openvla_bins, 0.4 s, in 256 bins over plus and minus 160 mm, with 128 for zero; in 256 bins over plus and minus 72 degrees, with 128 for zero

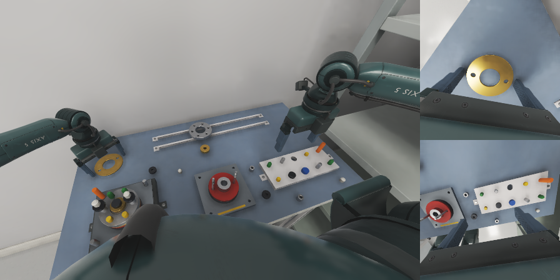R 249 7 479, 0 68 74, 95 -23 21, 105. L -384 84 620, 0 67 74, 63 -57 52, 110. Base. Camera 530, 0 -67 -74

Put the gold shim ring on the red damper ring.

128 128 128 128 128 128 242 128 129 130 128 129 127 162 128 128 128
